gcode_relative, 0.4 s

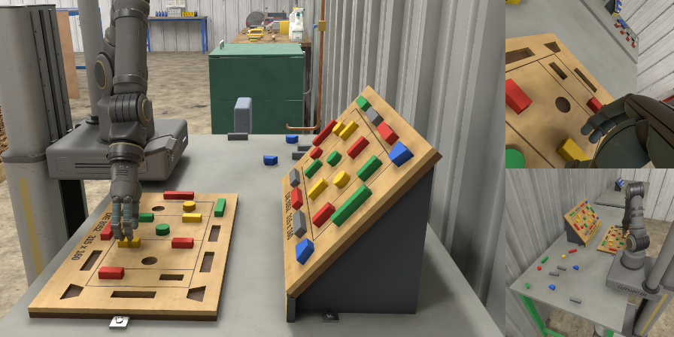R 172 -389 50, 1 -3 -100, 0 -100 3, 32, tips 13 16 104, 18 61 105, 3 61 105. Base. Camera 424 -1124 433, -5 94 -34, 100 5 -1

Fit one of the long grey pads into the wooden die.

G91 G1 X62.6 Y62.1 Z15.4 A-0.8 B0.0 C2.6 S36.5
